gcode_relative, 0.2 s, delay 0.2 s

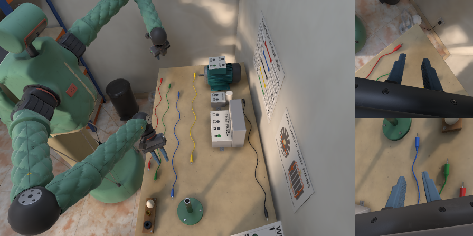R 616 -347 918, 34 -46 -82, -94 -24 -25, 31. L 565 306 1020, -16 44 -89, 78 61 16, 31. Base. Camera 830 -833 1842, -13 61 -78, 99 5 -13

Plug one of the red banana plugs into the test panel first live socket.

T1 G91 G1 X-25.2 Y13.1 Z-21.5 A-5.0 B3.6 C-4.5 S31.0
T2 G91 G1 X-11.9 Y3.4 Z-59.2 A4.6 B5.7 C-12.3 S31.0
